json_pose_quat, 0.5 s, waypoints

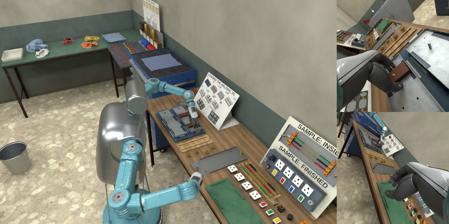R 391 -437 192, 15 21 -97, 55 79 26, 22, tips 15 29 124, 22 65 125, 4 65 125. L 534 239 44, 0 0 -100, -25 97 0, 50, tips 15 -14 124, 21 -81 125, 4 -78 125. Base. Camera 173 -1203 1198, 10 81 -57, 99 -15 -4
{"right": {"position": [0.391, -0.437, 0.192], "rotation": [0.041, 0.296, 0.946, 0.125], "gripper": 0.022, "thumb": [0.015, 0.029, 0.124], "index": [0.022, 0.065, 0.125], "middle": [0.004, 0.065, 0.125]}, "left": {"position": [0.534, 0.239, 0.044], "rotation": [0.000, 0.124, -0.992, 0.002], "gripper": 0.050, "thumb": [0.015, -0.014, 0.124], "index": [0.021, -0.081, 0.125], "middle": [0.004, -0.078, 0.125]}, "base": [0.000, 0.000, 0.000]}

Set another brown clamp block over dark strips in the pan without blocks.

{"right": {"index": [0.022, 0.066, 0.125]}, "left": {"position": [0.553, 0.285, 0.078], "rotation": [0.003, 0.338, -0.941, 0.000], "gripper": 0.048, "thumb": [0.015, -0.015, 0.124], "index": [0.021, -0.079, 0.125]}}
